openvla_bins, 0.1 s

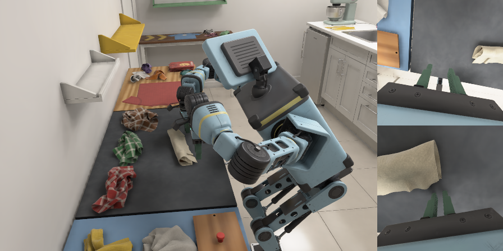R -8 23 1630, 4 88 47, -25 -44 86, 14. L 37 105 1177, 4 88 47, -7 -46 88, 39. Base. Camera 1600, -4 -88 -46

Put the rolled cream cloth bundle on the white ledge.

129 122 126 128 123 125 54 128 128 128 128 128 128 89 128 128 128
